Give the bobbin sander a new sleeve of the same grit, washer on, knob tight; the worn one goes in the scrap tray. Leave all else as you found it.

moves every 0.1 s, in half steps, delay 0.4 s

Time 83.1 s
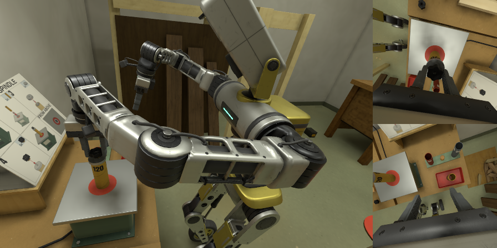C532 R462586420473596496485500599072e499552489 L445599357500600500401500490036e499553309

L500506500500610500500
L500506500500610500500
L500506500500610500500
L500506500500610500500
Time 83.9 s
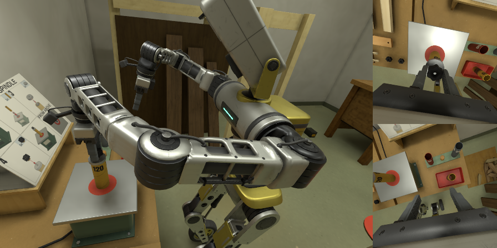C532 R462586420473596496485500599072e499552489 L445599357500600500493500600036e499554310

L500506500500610500500
L500506500500610500500
L500506500500610500500
L500506500500608500500
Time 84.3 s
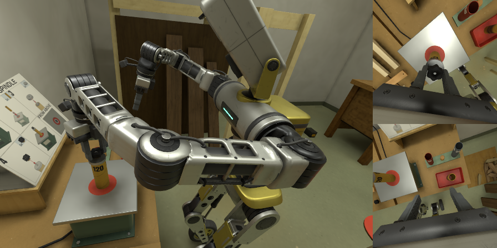C532 R462586420473596496485500599072e499552489 L445599357500600500567500574036e499554310

L500506500500608500500
L500506500500610500500
L500506500500610500500
L500506500500610500500
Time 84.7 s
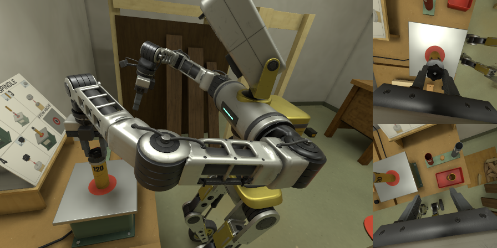C532 R462586420473596496485500599072e499552489 L445599357500600500600500502036e499555310

L500506500500610500500
L500506500500610500500
L500506500500602500500
L500506500500564500500
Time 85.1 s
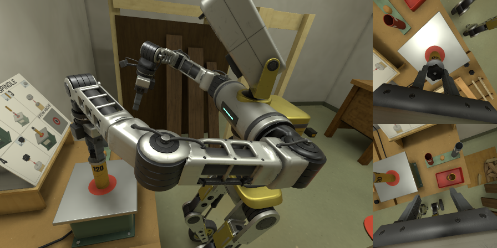C532 R462586420473596496485500599072e499552489 L445599357500600500571500430036e499555310

L500506500500526500500
hold
hold
L500506500500500500510
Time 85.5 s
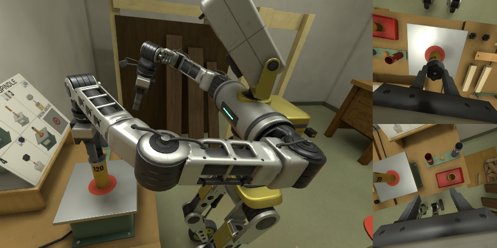C532 R462586420473596496485500599072e499552489 L445600357500600500511500401036e499555310

hold
hold
hold
L500498500500494502500
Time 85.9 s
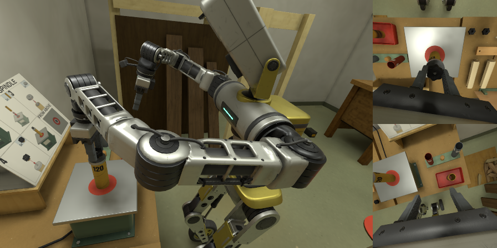C532 R462586420473596496485500599072e499552489 L445600357500600500500500400036e499555310

L500498500500456500500
L500500500500414500500
L500500502500396500500
L500500500500394500500
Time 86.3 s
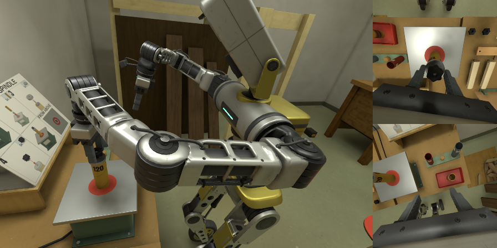C532 R462586420473596496485500599072e499552489 L445600357500600500501500400046e499556310

L500500500500392500500
L500500500500392500500
L500498500500392500500
L500498500500392502500
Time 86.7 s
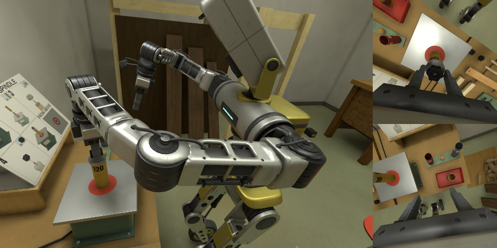C532 R462586420473596496485500599072e499552489 L445600357500600500558500419046e499555310

L500500500500392502500
L500500500500392500500
L500500500500394500500
L500500500500394500500
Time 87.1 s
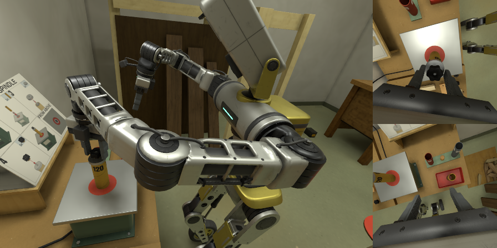C532 R462586420473596496485500599072e499552489 L445600357500600500599500486046e499555310

L500500500502392500500
L500498500500392500500
L500498500500392500500
L500500500500392500500
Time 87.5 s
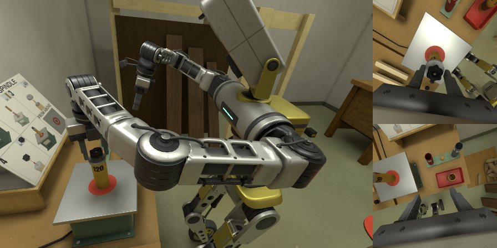C532 R462586420473596496485500599072e499552489 L445600357500600500579500561046e499555310

L500500500500392500500
L500500500500394500500
L500500500500394500500
L500500500500392500500
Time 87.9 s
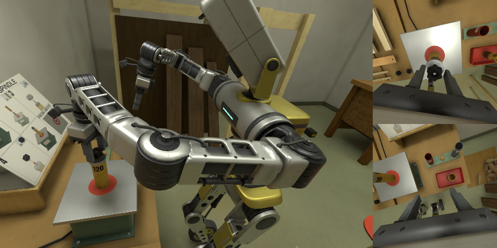C532 R462586420473596496485500599072e499552489 L445600357500600500510500600046e499554310

L500500500500392500500
L500500500500392500500
L500500500500392500500
L500500500500392500500
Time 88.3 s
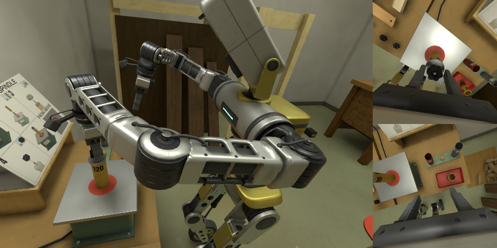C532 R462586420473596496485500599072e499552489 L445600357500600500435500576046e499554310

L500500500502392500500
L500500500502400500500
L500500500500438500500
hold
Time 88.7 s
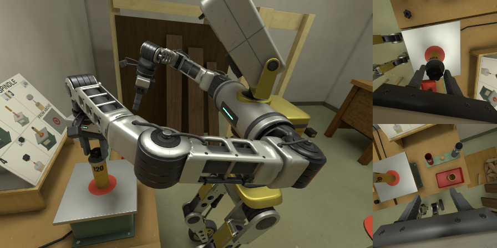C532 R462586420473596496485500599072e499552489 L445600357500600500400500506046e499553310

L500498500500496500500
L500498500500500500479
hold
hold
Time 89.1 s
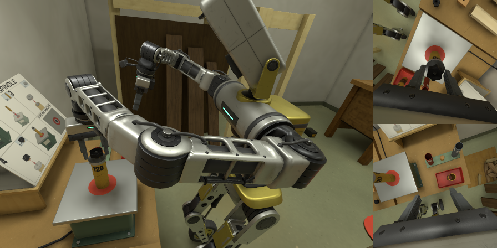C532 R462586420473596496485500599072e499552489 L445600357500600500413500450046e499552309

hold
L500500500500508500500
L500500500500544500500
L500500500500584500500
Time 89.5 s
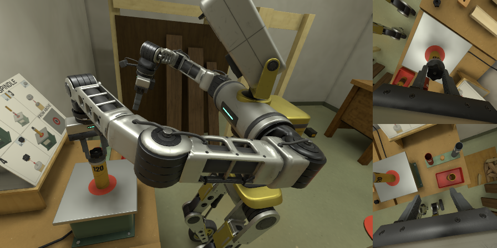C532 R462586420473596496485500599072e499552489 L445599357500600500413500450036e499552309

L500500500500604500500
L500500500500608500500
L500500500500608500500
L500500500500608500500
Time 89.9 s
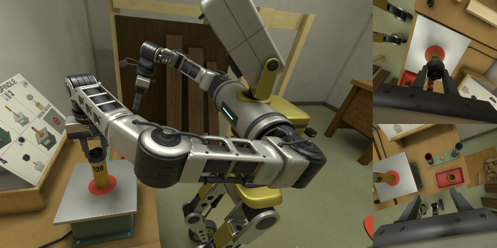C532 R462586420473596496485500599072e499552489 L445599357500600500407500462036e499552309

L500500500500608500500
L500500500500608500500
L500500500500608502500
L500500500500608502500
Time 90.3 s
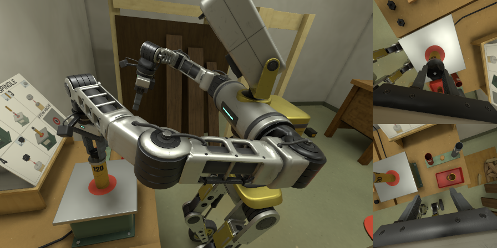C532 R462586420473596496485500599072e499552489 L445600357500600501413500548036e499553309

L500500500500608500500
L500500500500608500500
L500500500500608502500
L500500500500606502500
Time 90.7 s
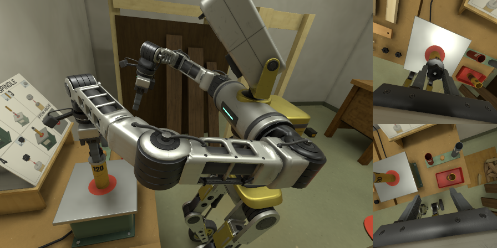C532 R462586420473596496485500599072e499552489 L445600357500600500474500597036e499554309

L500500500500606500500
L500500500500608500500
L500500500500608500500
L500500500500608500500
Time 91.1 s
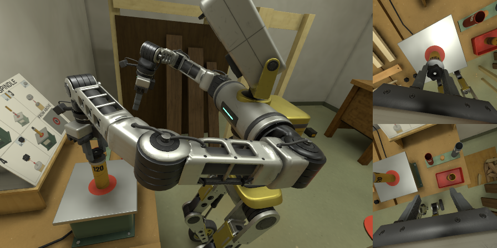C532 R461586420473596496485500599072e499552489 L445600357500600500552500585036e499554309

L500500500500608500500
L500500500500608500500
L500500500500608500500
L500500500500608500500
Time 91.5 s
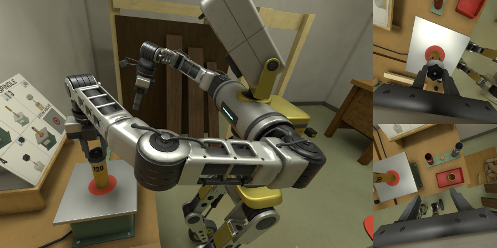C532 R461586420473596496485500599072e499552489 L445600357500600500598500522036e499555310

L500500500500608500500
L500500500500608500500
L500500500500608500500
L500500500500600500500
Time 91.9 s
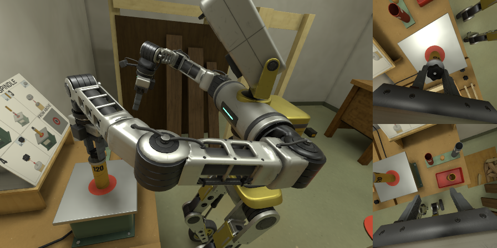C532 R462586420473596496485500599072e499552489 L445600357500600500583500445036e499555310

L500500500500562500500
L500500500500524500500
hold
hold
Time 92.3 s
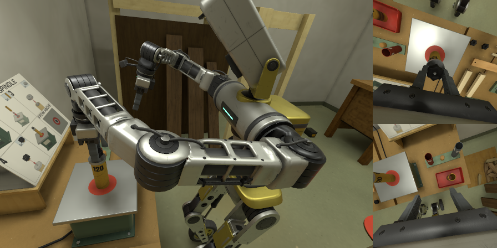C532 R462586420473596496485500599072e499552489 L445600357500600500518500402036e499555310

L500500500500498500510
hold
hold
hold
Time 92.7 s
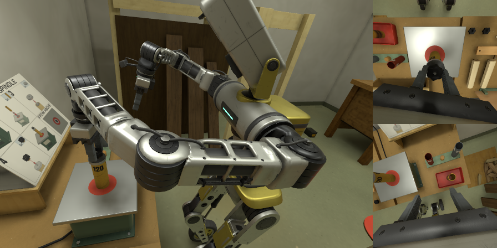C532 R462586420473596496485500599072e499552489 L445600357500600500499500400036e499555310

L500500500500494500500
L500500500500456500500
L500500500500414500500
L500500500500396500500
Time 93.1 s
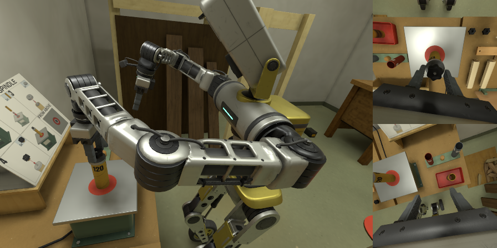C532 R462586420473596496485500599072e499552489 L445600357500600500500500400046e499555310

L500500500500394500500
L500500500500392500500
L500500500500392500500
L500500500500392500500
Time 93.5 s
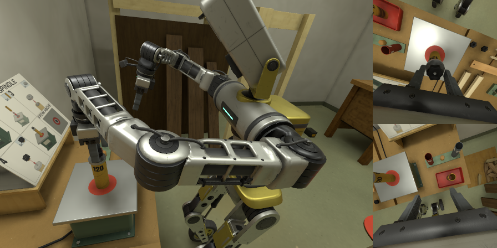C532 R462586420473596496485500599072e499552489 L445600357500600500541500409046e499555310

L500500500500392502500
L500500500500394502500
L500500500500394500500
L500500500500392500500
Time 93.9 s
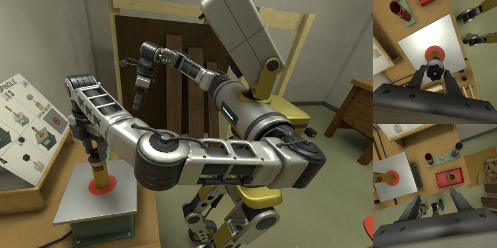C532 R462586420473596496485500599072e499552489 L445600357500600500594500467046e499555310

L500500500500392500500
L500500500502392500500
L500500500500392500500
L500500500500392500500
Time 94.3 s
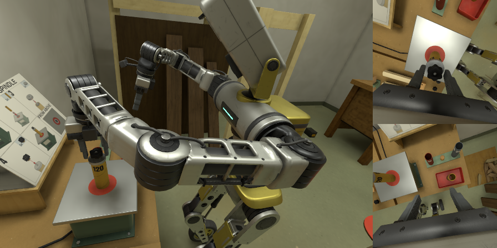C532 R462586420473596496485500599072e499552489 L445600357500600500590500544046e499555310

L500500500500392500500
L500500500500394500500
L500500500500394500500
L500500500500392500500
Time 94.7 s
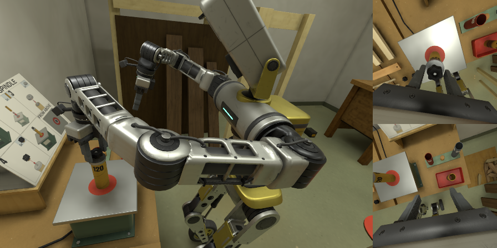C532 R462586420473596496485500599072e499552489 L445600357500600500530500596046e499554310

L500500500500392500500
L500500500500392500500
L500500500500392500500
L500500500500392500500
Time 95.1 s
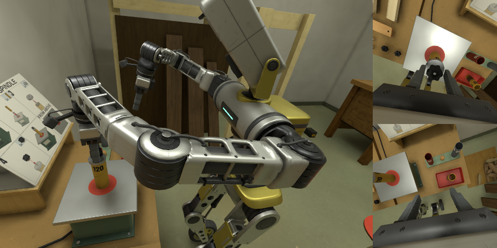C532 R462586420473596496485500599072e499552489 L445600357500600500452500588046e499554310

L500500500500394500500
L500500500502394500500
L500500500502400500500
L502500500500436500500
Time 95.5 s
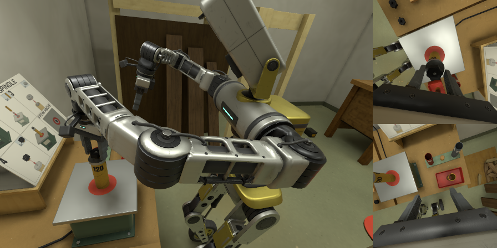C532 R462586420473596496485500599072e499552489 L445600357500600500403500526046e499553310

hold
L500500500500496500500
L500500500500500500479
L500500500
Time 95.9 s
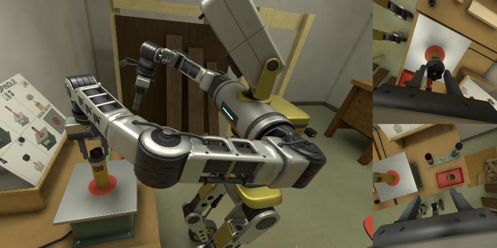C532 R462586420473596496485500599072e499552489 L445600357500600501411500454046e499553309

hold
hold
L500500500500508500500
L500500500500544500500
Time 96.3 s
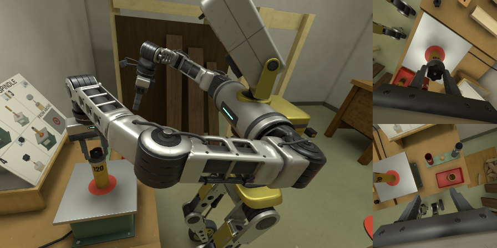C532 R462586420473596496485500599072e499552489 L445600357499600500413500450036e499552309

L500500500500584500500
L500500500500604500500
L500500500500608500500
L500500500500608500500
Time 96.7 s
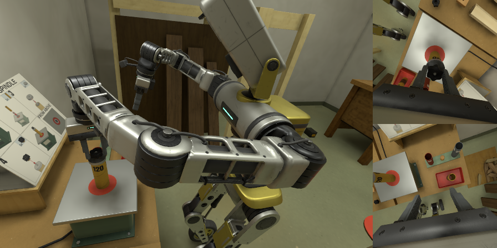C532 R462586420473596496485500599072e499552489 L445600357500600500410500456036e499552309

L500500500500608500500
L500500500500608500500
L500500500500608500500
L500500500500608500500
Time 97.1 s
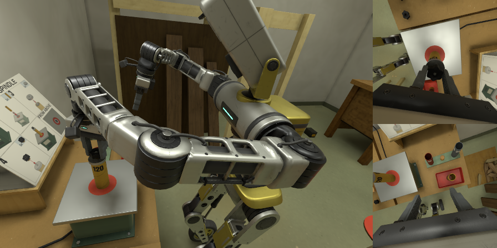C532 R462586420473596496485500599072e499552489 L445600357500600501405500530036e499553309

L500500500500608502500
L500500500500608502500
L500500500500608500500
L500500500500608500500
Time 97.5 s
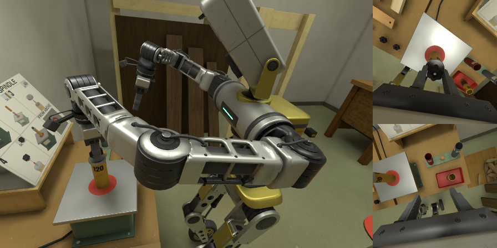C532 R462586420473596496485500599072e499552489 L445600357500600500456500590036e499554309

L500500500500608502500
L500500500500606502500
L500500500500606500500
L500500500500608500500
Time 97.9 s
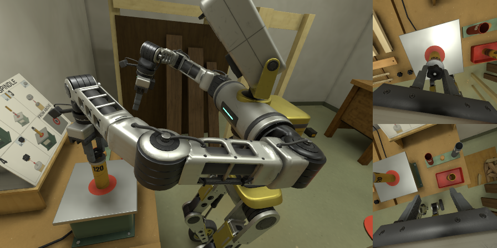C532 R462586420473596496485500599072e499552489 L445600357500600500534500594036e499554310

L500500500500608502500
L500500500500608500500
R500500500 L500500500500608500500
L500500500500608500500
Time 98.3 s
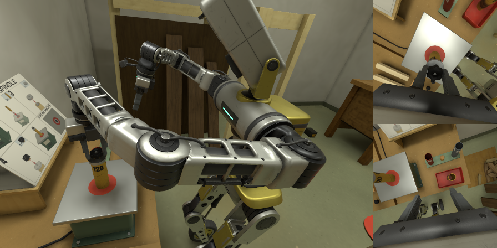C532 R462586420473596496485500599072e499552489 L445600357500600500591500541036e499555310

L500500500500608500500
L500500500500608500500
L500500500500608500500
L500500500500608500500
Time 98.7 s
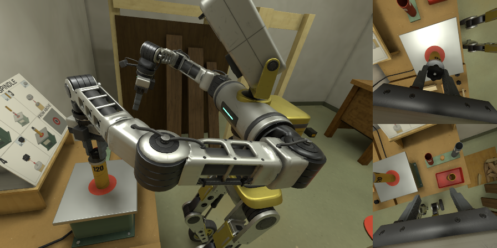C532 R461586420473596496485500599072e499552489 L445600357500600500593500463036e499555310

L500500500500600500500
L500500500500564500500
hold
hold
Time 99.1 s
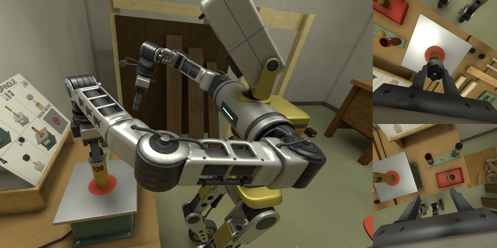C532 R461586420473596496485500599072e499552489 L445600357500600500537500407036e499555310

hold
L500500500500500500510
hold
hold
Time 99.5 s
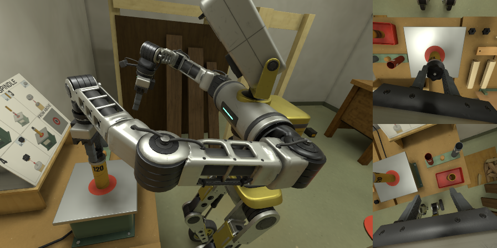C532 R461586420473596496485500599072e499552489 L445600357500600500500500400036e499555310

hold
L500500500500476500500
L500500500500434500500
L500500500500402500500
L500500500500392500500
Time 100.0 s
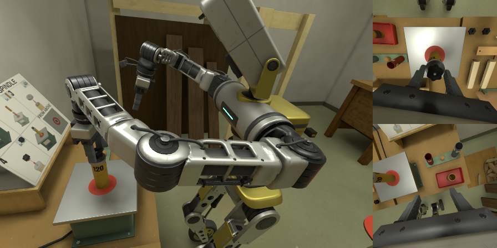C532 R461586420473596496485500599072e499552489 L445600357500600500500500400046e499555310

L500500500500392500500
L500500500500394500500
L500500500500394502500
L500500500500392502500
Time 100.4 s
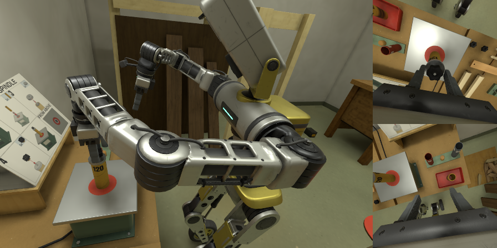C532 R461586420473596496485500599072e499552489 L445600357500600500532500405046e499555310

L500498500500392500500
L500498500500392500500
L500500500500392500500
L500500500502392500500
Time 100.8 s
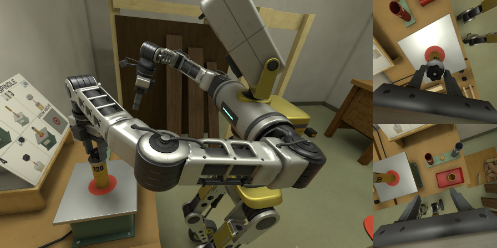C532 R461586420473596496485500599072e499552489 L445600357500600500594500466046e499555310

L500500500500392500500
L500500500500394500500
L500500500500394500500
L500500500500392500500
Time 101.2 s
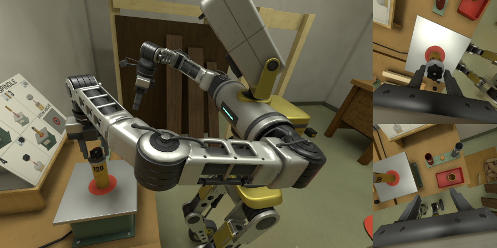C532 R461586420473596496485500599072e499552489 L445600357500600500593500536046e499555310

L500500500500392500500
L500500500500392500500
L500500500500392500500
L500500500500392500500
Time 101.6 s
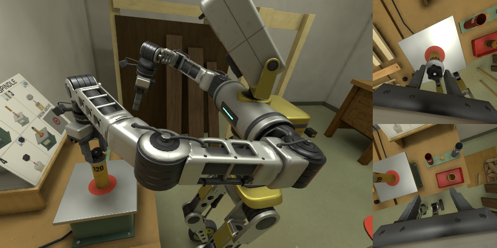C532 R461586420473596496485500599072e499552489 L445600357500600500530500595046e499554309

L500500500500392500500
L500500500500394500500
L500500500500394500500
L500500500500392500500
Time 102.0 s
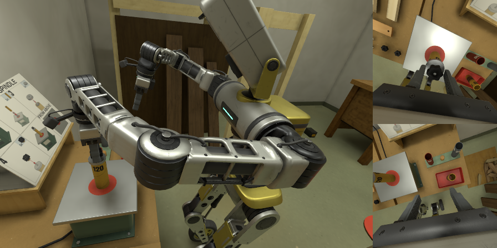C532 R461586420473596496485500599072e499552489 L445600357500600500461500592046e499554309

L500500500500392500500
L500500500500392500500
L500500500500416500500
L500500500500460500500
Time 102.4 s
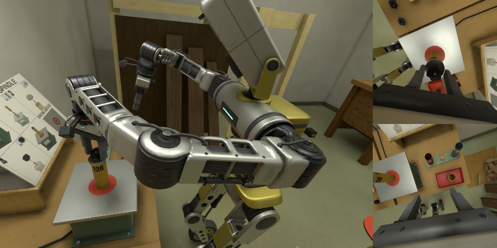C532 R461586420473596496485500599072e499552489 L445600357500600500404500526046e499553309

L500500500502490500500
hold
L500500500500500500479
hold
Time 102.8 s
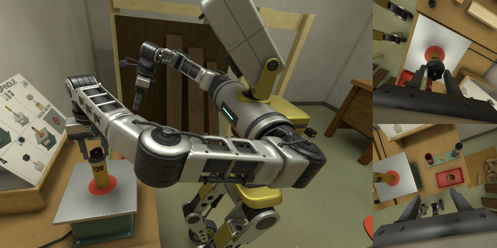C532 R461586420473596496485500599072e499552489 L445600357500600500411500454046e499552310

hold
hold
L500500500500524500500
L500500500500568500500
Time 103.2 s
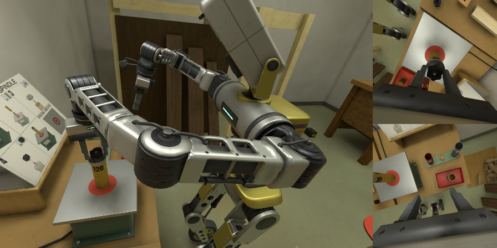C532 R461586420473596496485500599072e499552489 L445600357500600500413500450036e499552309

L500500500500598500500
L500500500500606500500
L500500500500608500500
L500500500500608500500
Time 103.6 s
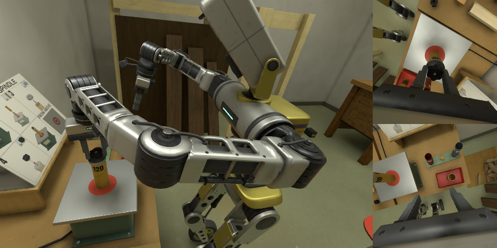C532 R461586420473596496485500599072e499552489 L445600357500600501410500456036e499553309

L500500500500608502500
L500500500500608502500
L500500500500608502500
L500500500500608502500
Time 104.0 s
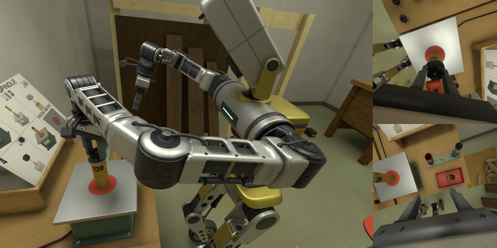C532 R461586420473596496485500599072e499552489 L445600357500600500408500540036e499553310

L500500500500608502500
L500500500500608502500
L500500500500606500500
L500500500500606500500
